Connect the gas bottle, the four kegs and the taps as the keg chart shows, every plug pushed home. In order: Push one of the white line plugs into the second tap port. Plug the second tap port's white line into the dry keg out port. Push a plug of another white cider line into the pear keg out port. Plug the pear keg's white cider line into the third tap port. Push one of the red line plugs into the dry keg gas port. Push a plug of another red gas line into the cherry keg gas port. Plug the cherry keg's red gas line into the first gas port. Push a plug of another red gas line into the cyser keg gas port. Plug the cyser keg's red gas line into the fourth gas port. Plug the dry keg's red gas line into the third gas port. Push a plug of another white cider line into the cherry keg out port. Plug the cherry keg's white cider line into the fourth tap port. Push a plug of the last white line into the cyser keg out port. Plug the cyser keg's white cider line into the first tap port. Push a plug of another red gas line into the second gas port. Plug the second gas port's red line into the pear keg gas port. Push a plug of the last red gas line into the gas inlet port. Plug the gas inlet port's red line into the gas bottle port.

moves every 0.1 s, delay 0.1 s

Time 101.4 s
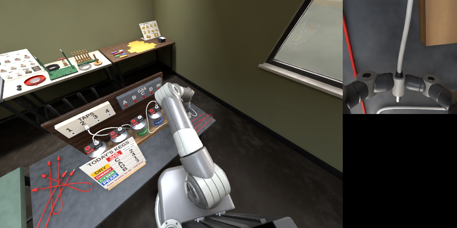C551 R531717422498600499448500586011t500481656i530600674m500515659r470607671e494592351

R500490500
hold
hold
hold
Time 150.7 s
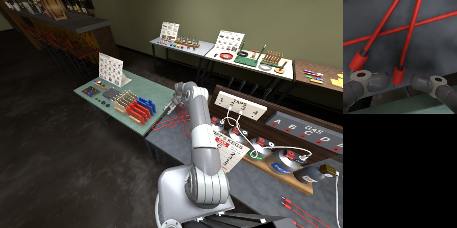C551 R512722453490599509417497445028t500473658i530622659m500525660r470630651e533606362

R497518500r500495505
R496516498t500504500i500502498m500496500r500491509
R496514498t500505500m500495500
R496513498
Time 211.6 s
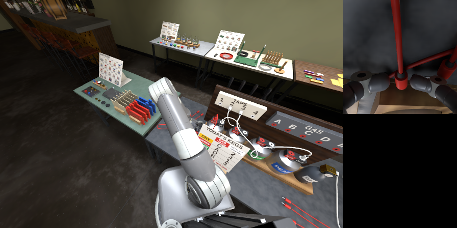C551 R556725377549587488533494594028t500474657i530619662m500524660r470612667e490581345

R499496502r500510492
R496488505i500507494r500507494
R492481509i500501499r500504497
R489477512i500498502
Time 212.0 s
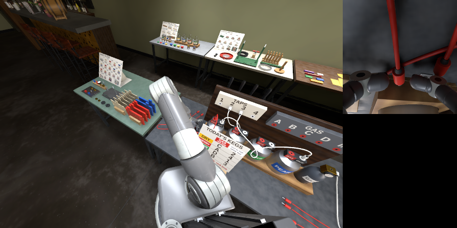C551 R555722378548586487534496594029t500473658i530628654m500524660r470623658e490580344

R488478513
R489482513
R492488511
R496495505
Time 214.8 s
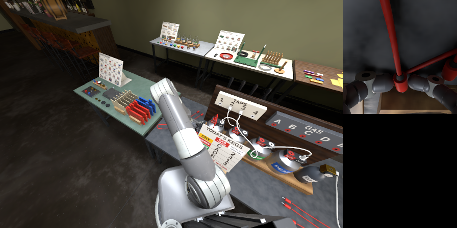C551 R557726377548587485540493591018t500480657i530626656m500521660r470625657e491582346

R501489500t500504498i500496504m500489495r500497503
R500483500t500509495i500492507m500481490r500493506
R500478500t500507497i500491508m500486494r500491508
R500477500t500505498i500492507m500491497r500492506
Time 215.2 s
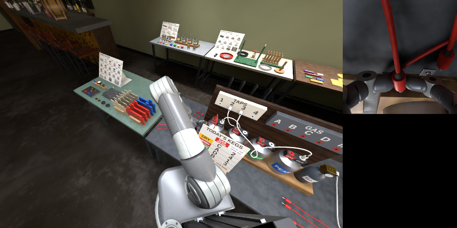C551 R557719377548587486540493591013t500481656i530619662m500516658r470619662e491577343

R500479500i500491507m500492497r500492506
R500483500i500492506r500493505
R501490500r500497502
hold
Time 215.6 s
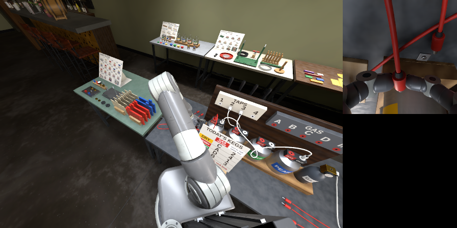C551 R557712377548587486540493591013t500481657i530610669m500517659r470607671e491571340

hold
hold
hold
hold
hold
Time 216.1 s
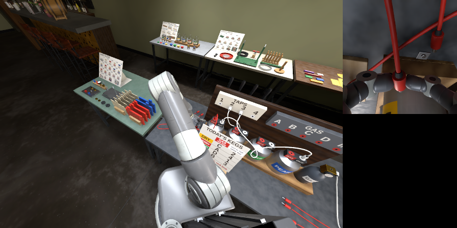C551 R557712377548586485540493591013t500481657i530609670m500517659r470605672e491572340

hold
R499496500
R497491499
R492485498
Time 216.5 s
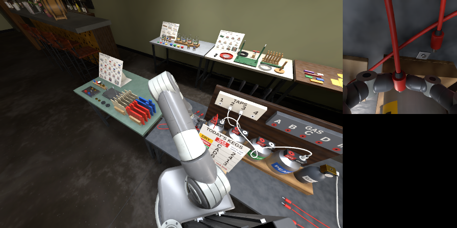C551 R557712377548586485540493591013t500481657i530609670m500517659r470605672e491571340

R485479496
R476473494500499500500
R469468491498497500500t500506497i500499500m500490495
R465465489494490502500t500507497m500488494
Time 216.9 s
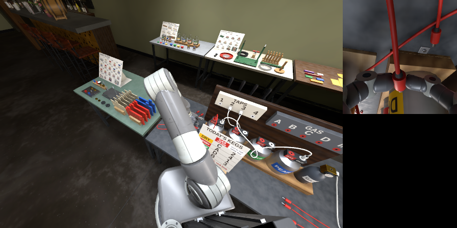C551 R548701375548587486539493592013t500481657i530609670m500517659r470605672e487561329

R464463487489484504500t500508496m500486492
R468461485487486510500t500510495i500495503m500484491
R472459484486492517500t500511494i500493504m500482489
R481459484487496522500t500512493m500480488r500503498
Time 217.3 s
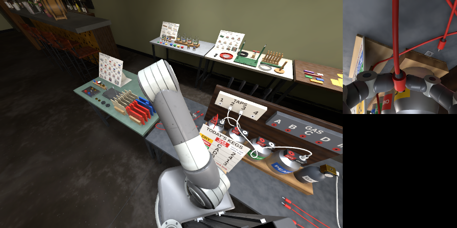C551 R535686370544589484521507597012t500481657i530607671m500517659r470605672e492549319

R488459484490498525500t500512494
R496460482494501526500t500513494i500497501m500478488
R503461481497503527500
R509462482501505527500i500497501
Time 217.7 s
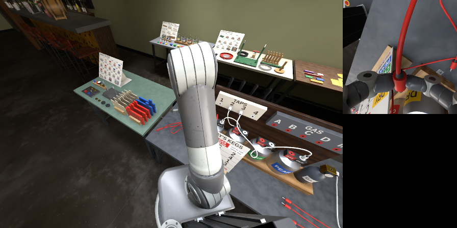C551 R528668362512596473511525596012t500482656i530600674m500516659r470605672e513535308

R515463482505507525500i500496501
R520466481508510523500
R524468482510512522500
R529471484512514520500
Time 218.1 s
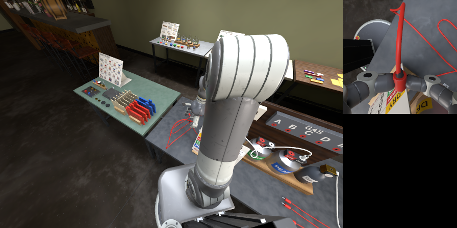C551 R532653354474595482511522597011t500482656i530595676m500517659r470605672e529526291

R533474485513516517500
R536478486513518514500
R539482488512520512500
R543487491512521510500
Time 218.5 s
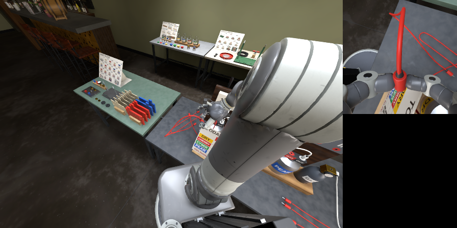C551 R546641348450586510530506595011t500482656i530595676m500517659r470605672e536524274

R546492494512522508500t500511495i500499501m500480489r500502499
R549498497511522507500t500512494m500479488
R551503500510523506500m500478487
R551508504509523506500
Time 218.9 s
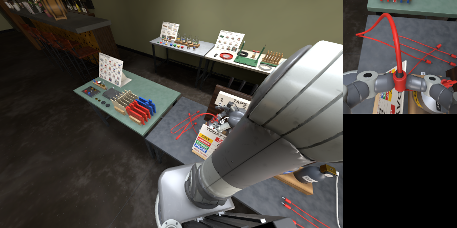C551 R569636345449572546563495578012t500482657i530594676m500517659r470607671e540524275

R549511505508523507500
R547514506506524508500
R544516507505524509500
R541518508506523510500
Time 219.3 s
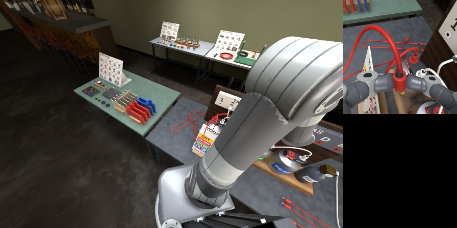C551 R588640347460562567584495554012t500482657i530594677m500516659r470607671e547527289

R538520509507522510500
R533519510506519508500
R526517509506515506500e524520526
R519515508506512504500
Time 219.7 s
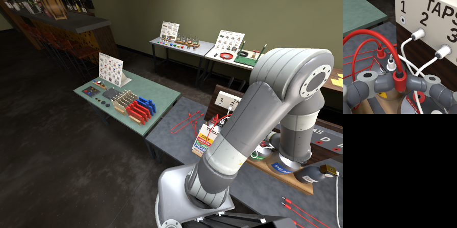C551 R606648351476551583597505525012t500482657i530594677m500516659r470607671e561536304

R515515507505510504500
R510513507504509503500
R506511506503507502500t500511495m500480489
R502509505502504502500t500512494m500479488
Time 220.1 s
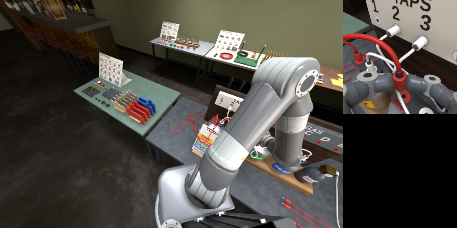C551 R614654354487543589599509510012t500482657i530594677m500516659r470607671e569544312

R501507503501502501500t500509496i500499500m500483491
R501504502t500505498i500498501m500489495r500499501
Ri500499500m500490495
Ri500501500r500499500
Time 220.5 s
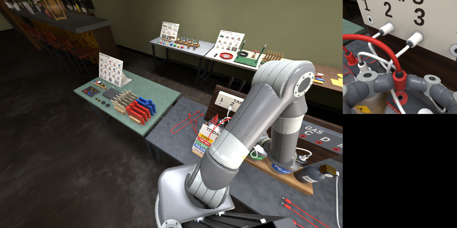C551 R615657356490541591599510506012t500481657i530593677m500517659r470607671e572547314

R499500500r500501499
hold
hold
hold
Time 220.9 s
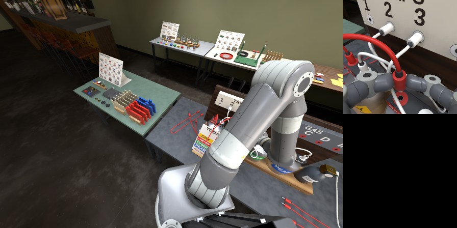C551 R615657356490541591599510506013t500481657i530594677m500517660r470602674e572546314

hold
Rt500507497i500501499m500487493
Rt500506497m500489494
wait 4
Rt500507497m500487493
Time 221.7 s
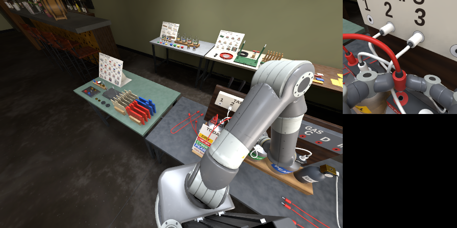C551 R615657356490541591599510506013t500481657i530595676m500517660r470602674e572546314

Rt500506498i500499500m500489495
hold
Rt500506497m500489494
Rm500488494
Ri500501500
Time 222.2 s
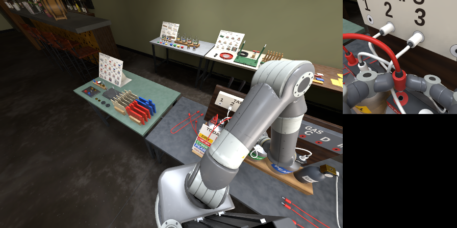C551 R615657356490541591599510506013t500481657i530594676m500517660r470602674e572546314

hold
Rm500489494
hold
Rm500488494
R500501500t500507497i500499501
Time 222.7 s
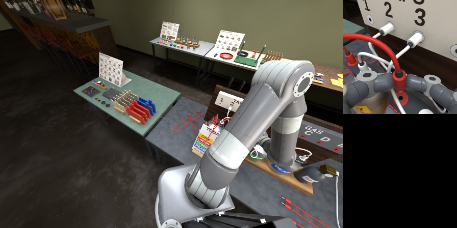C551 R615657356490541591599510506013t500481657i530595676m500517660r470602674e572546314

R500506500500501500500t500506497m500489494
R499512501499502500500t500507497m500487493
R498515501499503500500m500488494
R499515501t500506497m500489494
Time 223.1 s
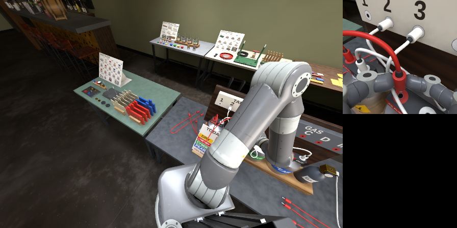C551 R614662356492542591599510504013t500481657i530594677m500517660r470602674e573549316

R500512500m500489495
R500508500t500507496i500501499m500488494
R499506499
R499506499t500509496m500486493r500505497
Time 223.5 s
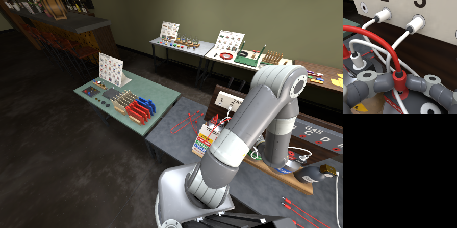C551 R614665356493542591599510503013t500481657i530594677m500517660r470603673e575551318

R499507500t500510495m500484491
R499506500t500511495m500482490
R500505500t500510495i500499501m500484491
R500505500t500511495m500481490
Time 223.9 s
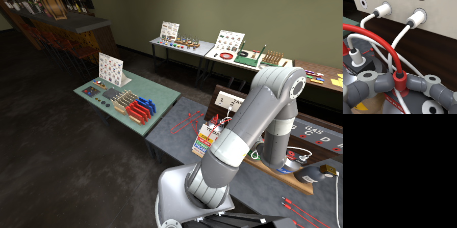C551 R614668356493542591599510503012t500482657i530595676m500517659r470607671e577553319

R500504500t500512493m500479488
Rt500514493m500477487
hold
Ri500501499
R500503499
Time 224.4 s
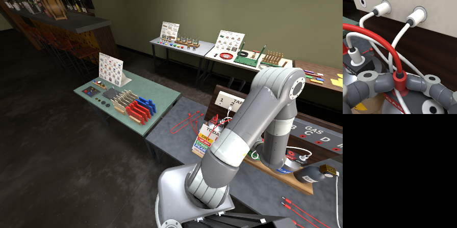C551 R615668356493542591599510503011t500482657i530594677m500516659r470608671e578554319

R500505499
R500507499
R500508500
R500509499
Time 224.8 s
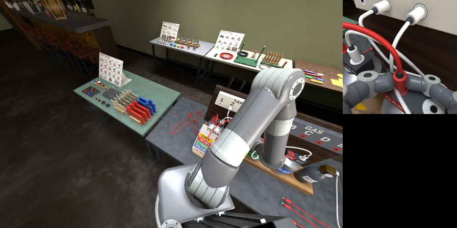C551 R615670357493541591599510503011t500482657i530595676m500516659r470608671e579555320

R500510499
R500511499499500500500
R500512499
hold
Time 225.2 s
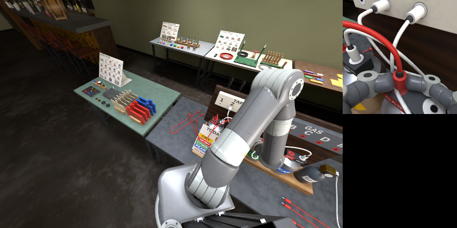C551 R615670357494541591599510503011t500482657i530595676m500516659r470608671e579555320

R499507499
R499502498
R499501499
hold
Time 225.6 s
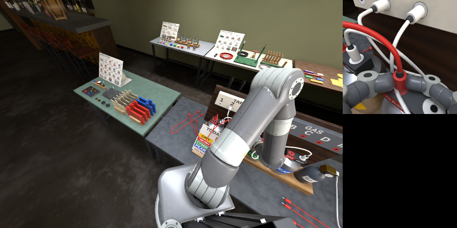C551 R614670356493542590599510503011t500482657i530595676m500516659r470608671e578555320

hold
R500501499t500513493i500502499m500479488r500502499
R500500499t500507496i500512494m500487493r500505496
R500493499t500499500i500522487m500499499r500510493
R500486499t500496501i500522487m500503501r500517486
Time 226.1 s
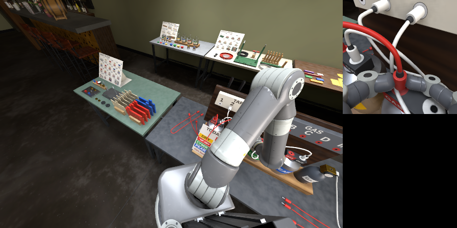C551 R614670356493542590599510503012t500482657i530598675m500516660r470608670e578555320

R500484500i500516489m500504500r500517486
R500487501t500497500i500511491m500503500
R501493501t500498500r500507494
Ri500505496
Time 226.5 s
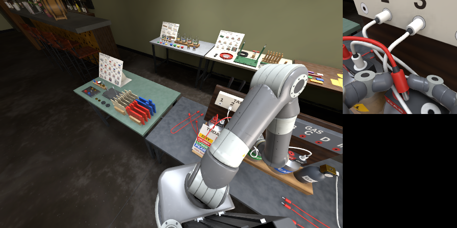C551 R615664356493542590599510503020t500478658i530620662m500521660r470621661e574550317

Ri500503497r500504496
Rt500502499i500504497m500497498r500501499
Rt500506498i500499501m500491496r500497503
Rt500508497i500492506m500489495r500493506
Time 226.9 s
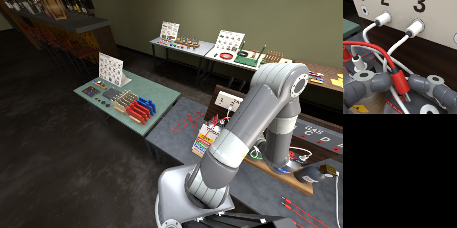C551 R615663356493542590599510503021t500477658i530623659m500521660r470623658e574550317

R500502500i500491508r500491508
R500505500i500492506r500491507
R500506501i500492506r500492506
R500505501t500506497i500492505m500491496r500495504
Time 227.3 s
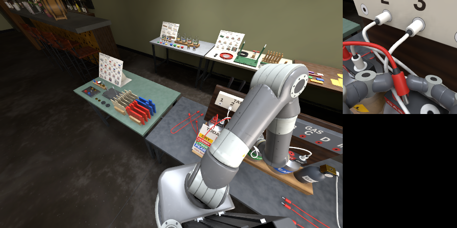C551 R615664356493542590599510503016t500480657i530616665m500518659r470614666e574550317

R500505500i500492505
R500505500i500492505r500499501
R500505500i500492505
R500504500
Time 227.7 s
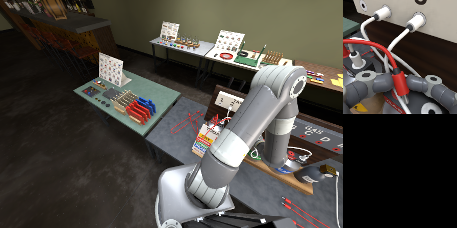C551 R615667357493542591599510503015t500480657i530605672m500518659r470609670e576553318

hold
R500500500
R500496500
R500493499
